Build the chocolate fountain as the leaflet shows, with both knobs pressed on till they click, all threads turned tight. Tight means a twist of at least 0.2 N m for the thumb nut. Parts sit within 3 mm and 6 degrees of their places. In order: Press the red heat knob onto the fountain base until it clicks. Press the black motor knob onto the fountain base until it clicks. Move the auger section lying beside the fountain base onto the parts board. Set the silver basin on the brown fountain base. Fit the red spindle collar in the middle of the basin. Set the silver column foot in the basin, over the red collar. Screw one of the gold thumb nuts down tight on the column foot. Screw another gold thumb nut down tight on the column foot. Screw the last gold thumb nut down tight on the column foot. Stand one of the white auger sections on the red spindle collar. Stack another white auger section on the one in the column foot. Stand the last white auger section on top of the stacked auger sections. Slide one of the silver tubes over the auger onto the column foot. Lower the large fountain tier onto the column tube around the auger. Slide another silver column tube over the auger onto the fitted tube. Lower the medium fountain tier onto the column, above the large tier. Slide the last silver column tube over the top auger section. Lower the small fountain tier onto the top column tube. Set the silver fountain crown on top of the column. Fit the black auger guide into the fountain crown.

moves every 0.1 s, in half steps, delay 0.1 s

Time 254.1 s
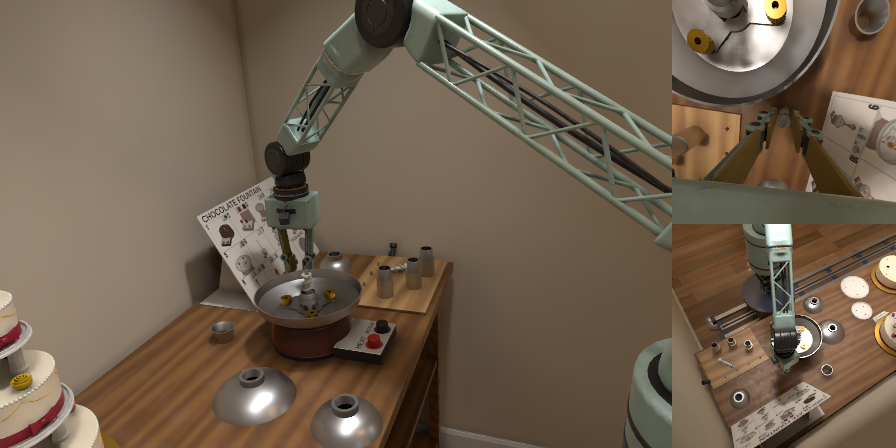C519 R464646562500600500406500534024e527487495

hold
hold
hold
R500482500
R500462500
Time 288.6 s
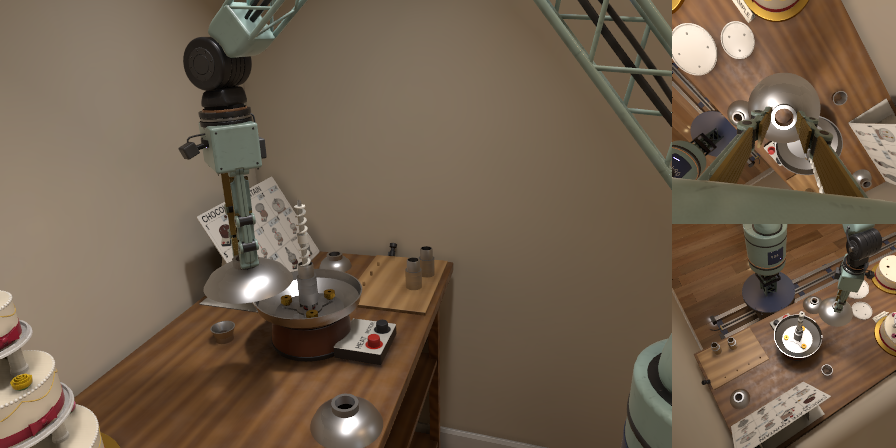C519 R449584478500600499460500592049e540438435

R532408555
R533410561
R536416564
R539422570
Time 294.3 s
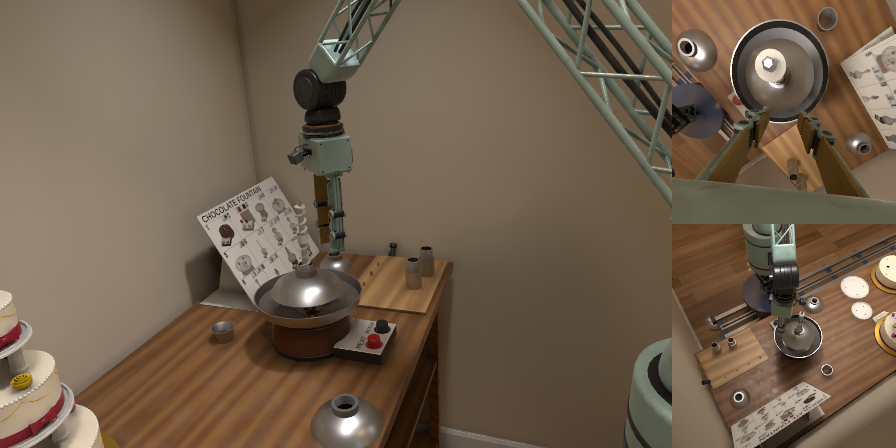C519 R492605535499600499460500592050e555445470

R590516571
R588520572
R586524570
R588528570
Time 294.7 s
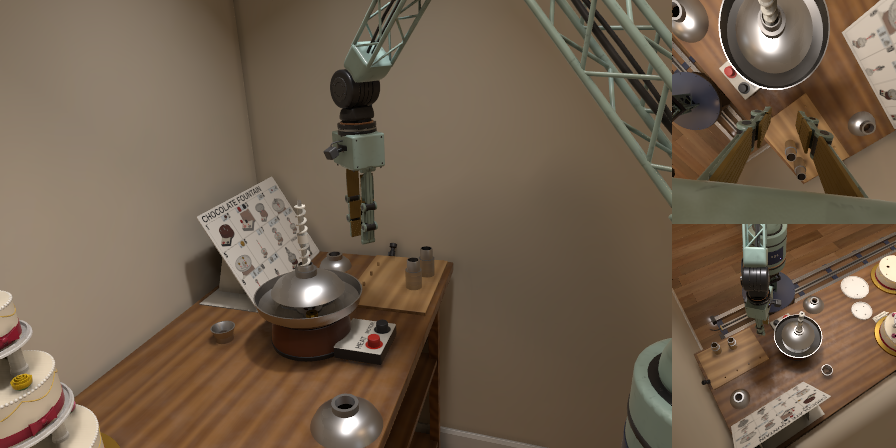C519 R509608548499600499460501592050e562446477

R588532570
R586534568
R579538565
R569540557
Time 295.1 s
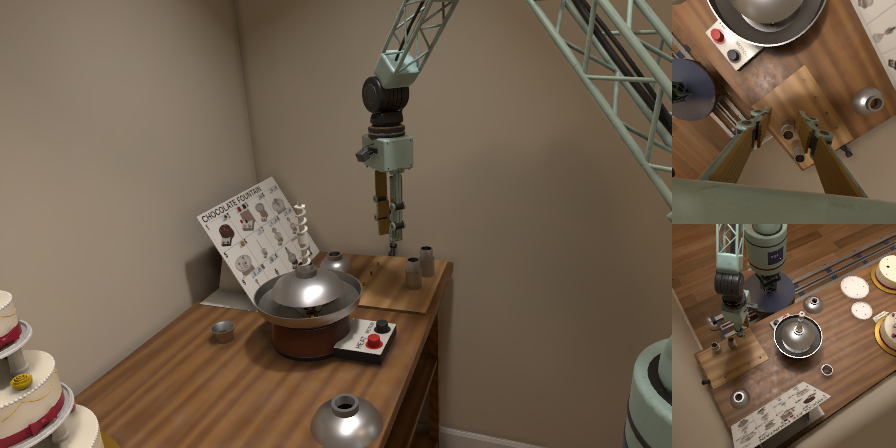C519 R529615565499600499460501592050e572451491

R557540548
R544540536
R527540523
R515536511
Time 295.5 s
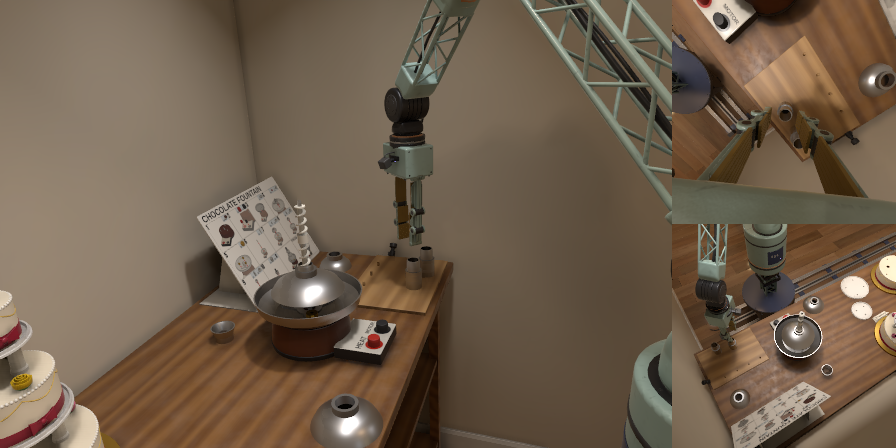C519 R540623574499600499460501592050e576457499

R505530505
R500522502
R500514500
R500510500
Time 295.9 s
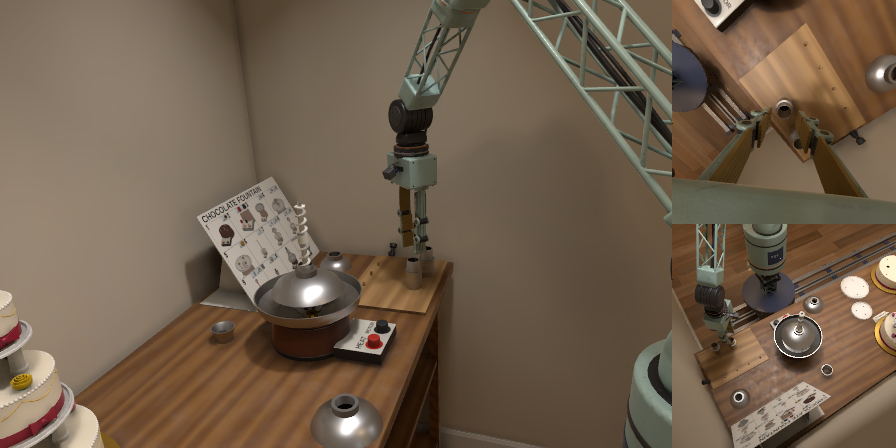C519 R542629575500600499460500592050e575459501

hold
hold
hold
hold
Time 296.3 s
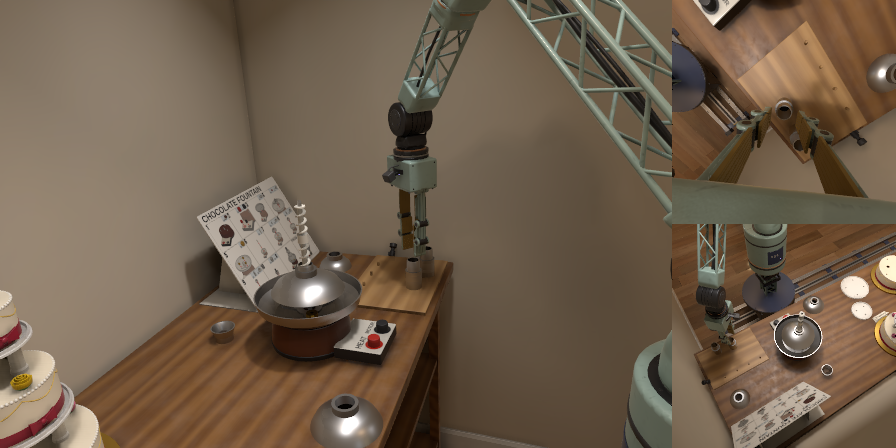C519 R542630575500600500460500592050e574459501

hold
R500514500
R500530500
R498540500
R498538500
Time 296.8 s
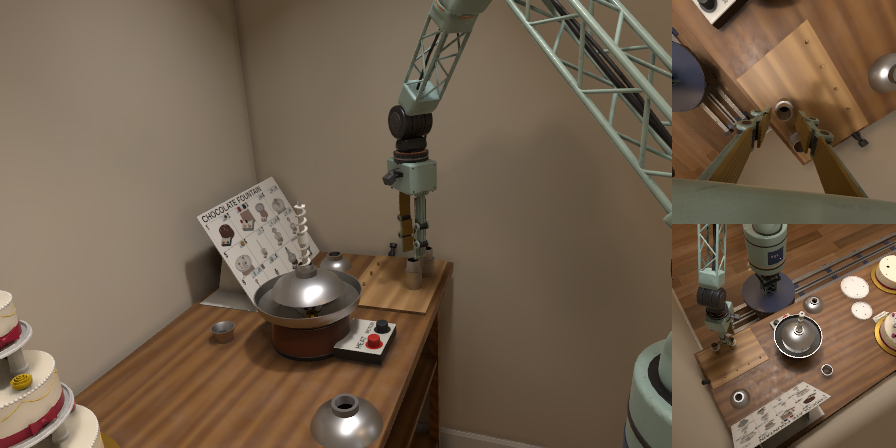C519 R542634575500600500460500592050e573462504

R500530500502502500500
R502524500
R500512498
R500504500
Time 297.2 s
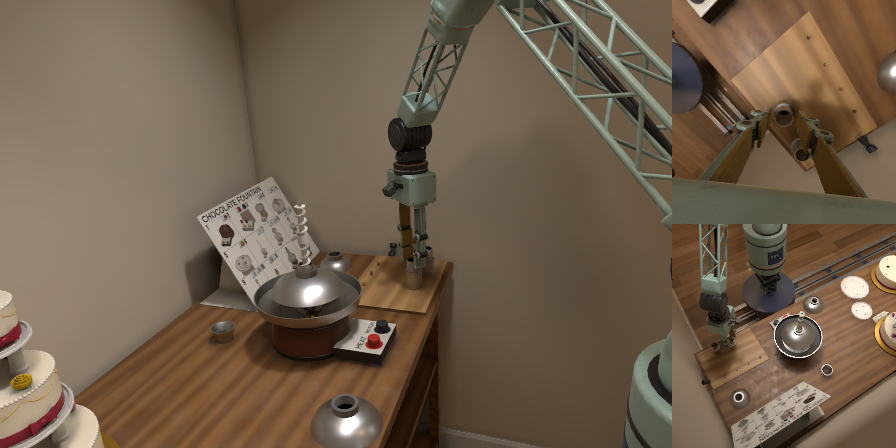C519 R541640575500600500461500592050e572465506

hold
R500500500500500500473
hold
hold
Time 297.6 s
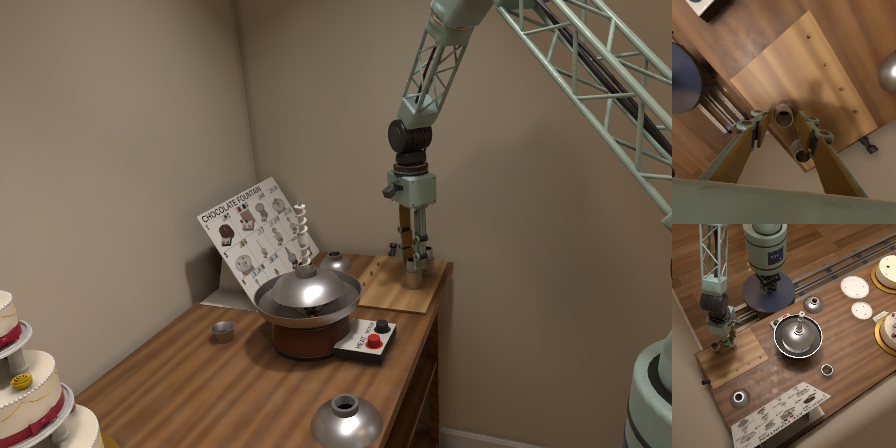C519 R541640575500600500461500592050e572465506

hold
hold
hold
hold
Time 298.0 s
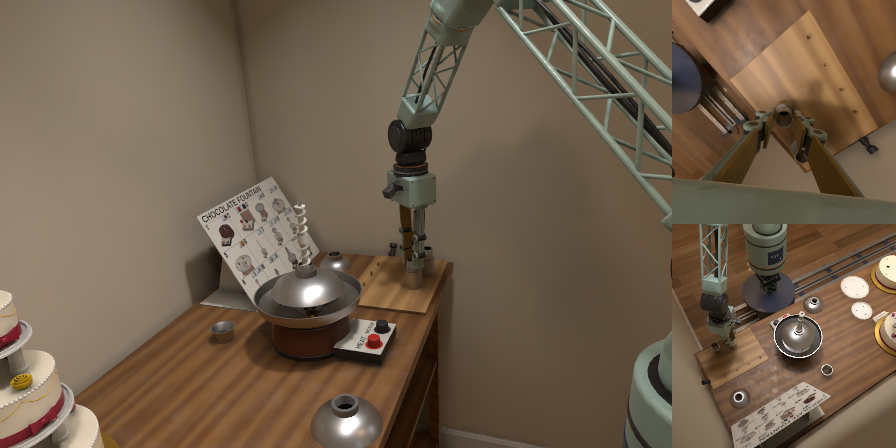C519 R541640575500600500461500592035e572465506

hold
R500482500
R500462498
R493436493
R483420487
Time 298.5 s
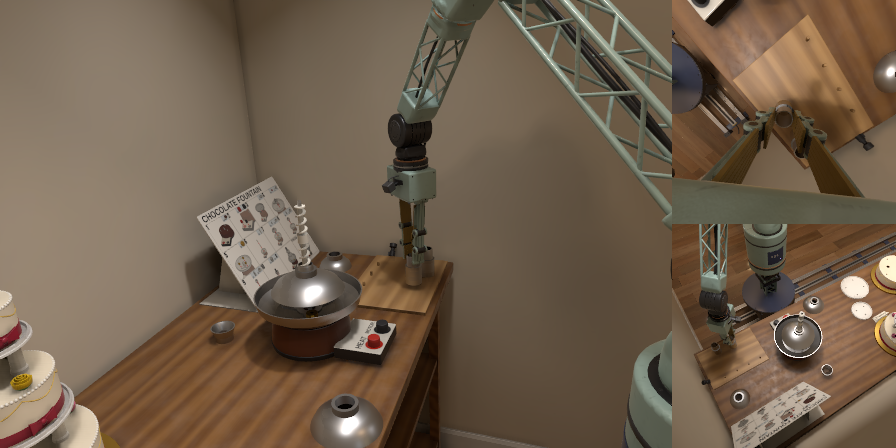C519 R541635575500600501461499592035e573463504

R471408477
R461404469
R452408463
R449410460
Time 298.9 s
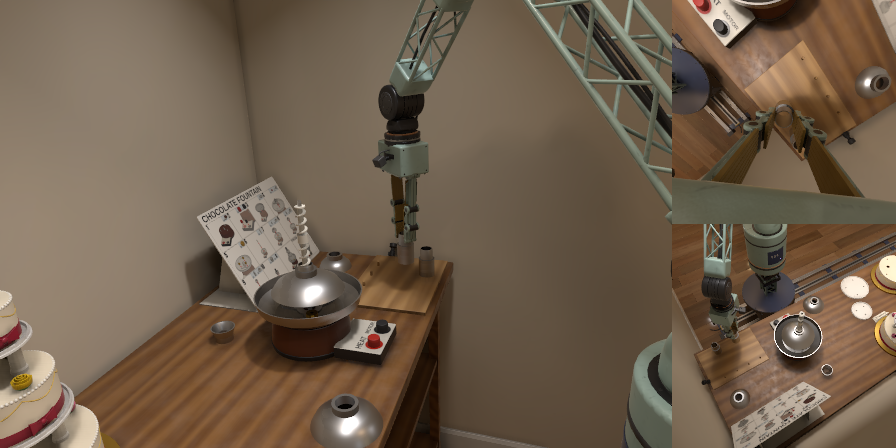C519 R535616569500600501461499592035e573452493

R446412456
R444414454
R441416453
R439420453
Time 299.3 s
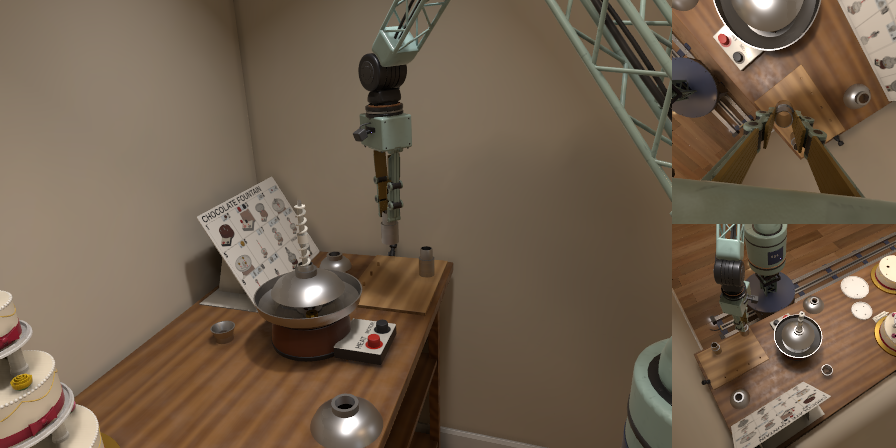C519 R522596559501600501461499592035e571441476

R439422451
R437422450
R435424450
R434426448
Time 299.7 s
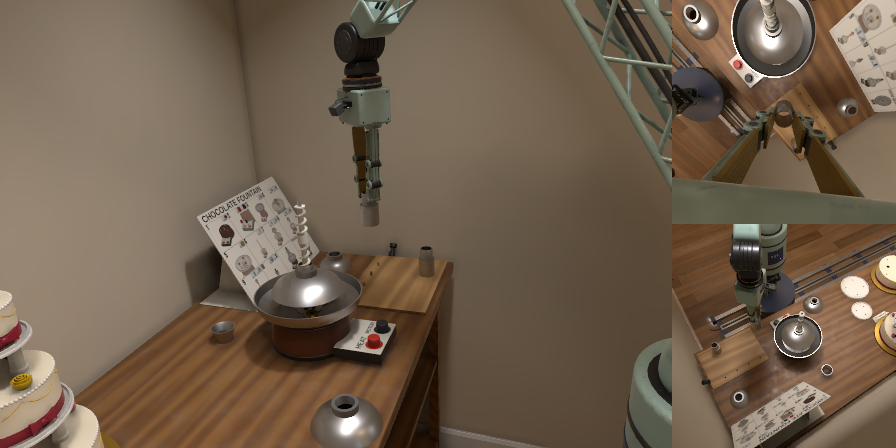C519 R509579548501600501461499592035e569436465

R432426449
R432426447
R432430447
R431434445
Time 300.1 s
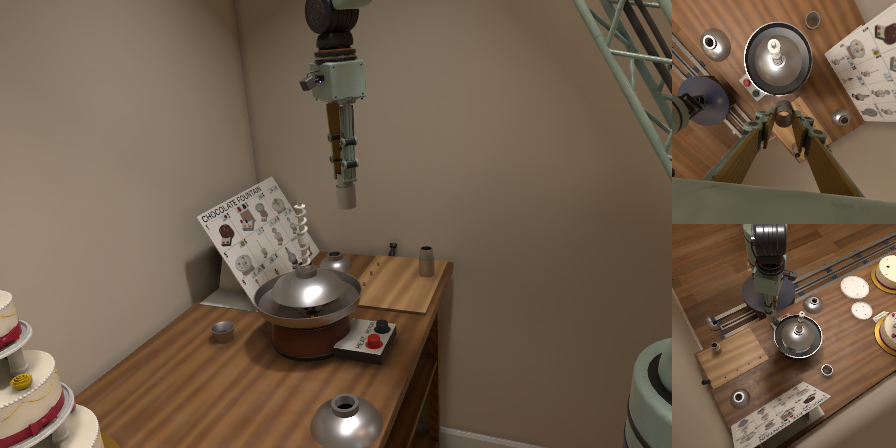C519 R497566539501600501461499592035e567433458

R429436445
R429442445
R435450450
R442460455
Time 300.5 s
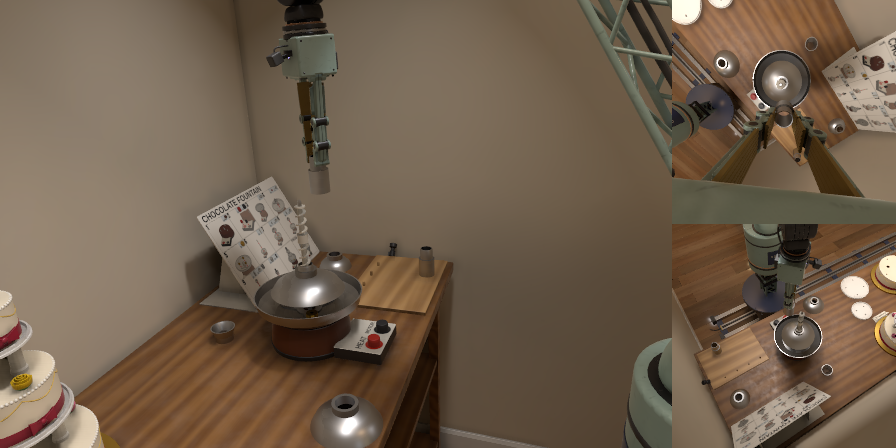C519 R482552527501600501461499592035e564431450

R452478463
R463492469
R476510482
R488520492
